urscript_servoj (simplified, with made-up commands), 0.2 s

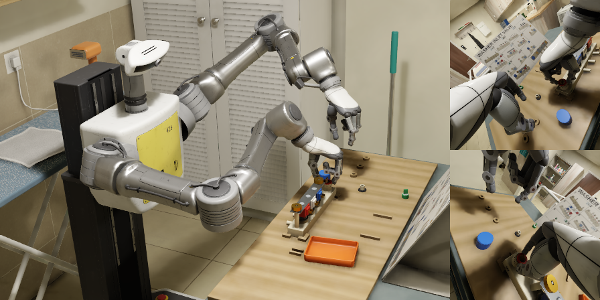R joints 85 28 -62 112 55 -86 69, 598 119 68, 3 2 -100, 87 48 4, 11, tips 15 30 134, 17 68 136, 7 47 75, -11 44 66. L joints 115 87 -100 127 88 -49 43, 596 251 141, 4 -2 -100, -90 43 -4, 29, tips 13 -20 134, 16 -82 135, 7 -47 80, -11 -44 71. Torso joints 533. Base. Camera 1184 -1477 954, -45 79 -42, 88 47 -6
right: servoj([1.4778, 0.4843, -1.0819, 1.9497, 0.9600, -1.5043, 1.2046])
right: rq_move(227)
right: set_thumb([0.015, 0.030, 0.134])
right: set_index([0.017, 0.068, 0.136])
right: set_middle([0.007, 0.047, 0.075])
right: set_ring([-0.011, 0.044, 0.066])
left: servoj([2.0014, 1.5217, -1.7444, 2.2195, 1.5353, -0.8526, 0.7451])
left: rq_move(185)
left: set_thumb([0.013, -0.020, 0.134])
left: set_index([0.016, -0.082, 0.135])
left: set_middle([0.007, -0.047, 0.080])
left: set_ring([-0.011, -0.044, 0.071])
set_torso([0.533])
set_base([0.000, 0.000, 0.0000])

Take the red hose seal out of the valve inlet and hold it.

right: servoj([1.4793, 0.4848, -1.0805, 1.9490, 0.9625, -1.5047, 1.2034])
right: rq_move(255)
right: set_thumb([0.016, 0.035, 0.133])
right: set_index([0.017, 0.064, 0.134])
right: set_ring([-0.011, 0.045, 0.066])
left: rq_move(192)
left: set_thumb([0.013, -0.023, 0.134])
left: set_index([0.016, -0.079, 0.135])
left: set_middle([0.006, -0.047, 0.080])
left: set_ring([-0.011, -0.044, 0.072])
set_base([0.000, 0.000, 0.0002])
